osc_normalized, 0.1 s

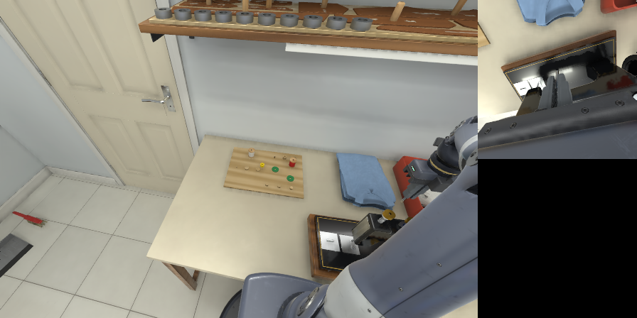R 422 -263 265, 0 -1 -100, 3 -100 1, 5. Base. Camera 18 168 766, 65 13 -74, 20 -98 0

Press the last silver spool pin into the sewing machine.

[-0.092, -0.108, 0.053, 0.000, 0.000, 0.000, 1.00, 0.000, 0.000, 0.000]
